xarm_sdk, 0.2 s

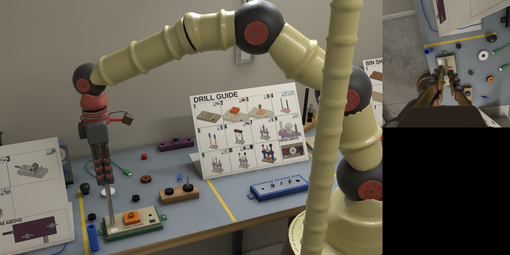R 404 551 190, 0 0 -100, 98 -20 0, 12. Base. Camera -503 656 765, 83 -33 -44, -39 -92 -3
arm.set_servo_cartesian([403.9, 550.6, 190.2, 179.9, 0.3, 78.4])
arm.set_gripper_position(76)
base.move(0.0, 0.0, 0.0)

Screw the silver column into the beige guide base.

arm.set_servo_cartesian([405.0, 549.7, 188.3, 179.9, 0.3, 49.9])
arm.set_gripper_position(40)
base.move(0.1, 0.1, 0.0)
